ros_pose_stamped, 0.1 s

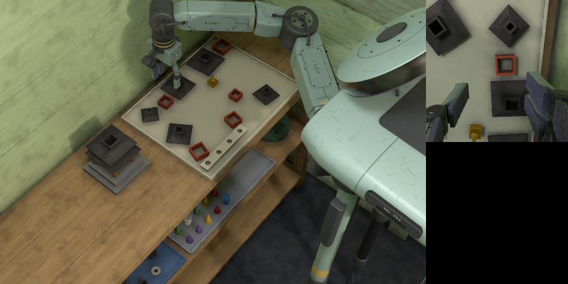R 786 45 892, 1 0 -100, 99 11 1, 61. Base. Camera -179 793 2247, 42 -41 -81, -70 -71 -1
pose: {position: {x: 0.7862, y: 0.0447, z: 0.8925}, orientation: {x: 0.667, y: 0.745, z: 0.004, w: 0.001}}
gripper: {position: 0.0614}
base: {forward: 0.0000, left: 0.0000, turn_left: 0.000}

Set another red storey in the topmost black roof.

pose: {position: {x: 0.7967, y: -0.0070, z: 0.8811}, orientation: {x: 0.668, y: 0.745, z: 0.002, w: 0.002}}
base: {forward: 0.0000, left: -0.0002, turn_left: 0.000}
